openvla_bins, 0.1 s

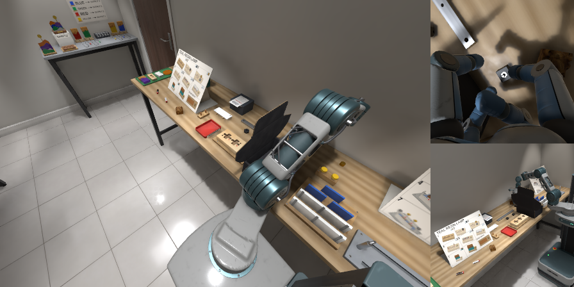R 436 1 857, -20 51 84, 75 63 -20, 9, tips 0 -52 158, 27 0 157, 0 -24 98, -27 0 157. Base. Camera 698, 0 -67 -74

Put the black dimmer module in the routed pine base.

128 128 128 128 128 128 0 128 134 128 129 128 128 128 128 128 127 128 128 128 128 128
